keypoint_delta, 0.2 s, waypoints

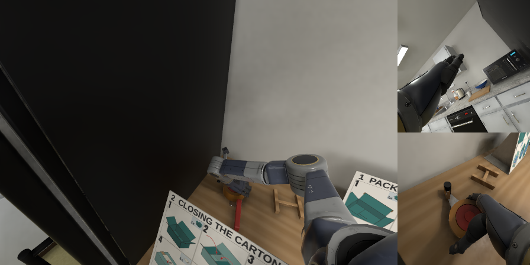R 168 696 527, -9 92 37, 97 16 -17, 96, tips 15 -23 117, 21 118 117, 4 118 119, -13 118 115, -28 114 95. L -630 351 1, -78 50 37, 45 87 -21, 29, tips 55 -104 74, 27 -143 97, 5 -153 102, -18 -145 97, -40 -123 85. Base. Head -20 36. Camera 737, 0 58 81, 100 0 0

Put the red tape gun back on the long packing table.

R487500510499499500499500500t500500500i500499501m500500500r500500500l500500500 L500500500497496501501504499i500500500r500500500 B500500500 E500500
